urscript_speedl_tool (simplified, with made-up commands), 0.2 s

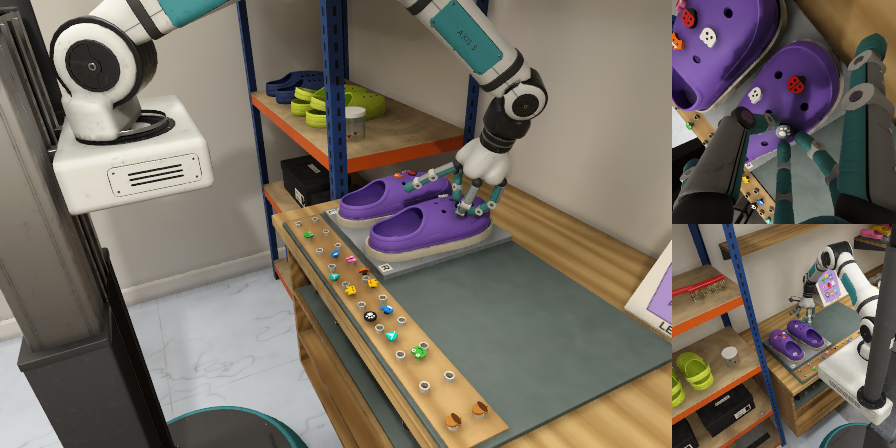R 238 432 832, -24 93 28, 24 33 -91, 28, tips 0 -22 146, 107 -35 135, 13 18 147, -13 18 147, -111 -36 130. Base. Camera 541, -2 49 87, 100 5 0

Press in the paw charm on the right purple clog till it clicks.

speedl(in_tool([0.000, 0.000, 0.000, 0.00, 0.00, 0.00]), a=5)
rq_move(210)
set_thumb([0.000, 0.000, 0.000])
set_index([0.019, -0.005, -0.019])
set_middle([0.000, 0.000, 0.000])
set_ring([0.000, 0.000, 0.000])
set_little([0.000, 0.000, 0.000])
set_base([0.000, 0.000, 0.00])
